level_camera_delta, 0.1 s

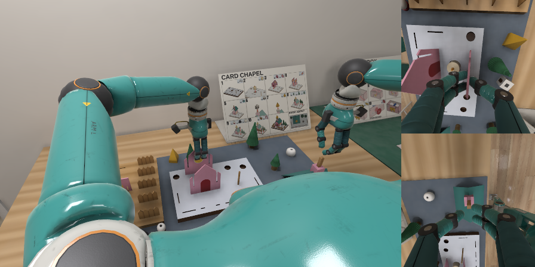R 376 441 538, 0 100 1, 23 1 -97, 13, tips 0 -16 146, 12 14 147, -12 15 147. L -19 494 576, 0 100 -5, -23 4 97, 0, tips 0 8 145, 12 -7 147, -12 -7 146. Base. Camera 1429, -1 58 82, 100 3 0

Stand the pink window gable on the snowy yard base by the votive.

R500500500t500501500i500500500m500500500 L500500500t500502500i500498500m500499500
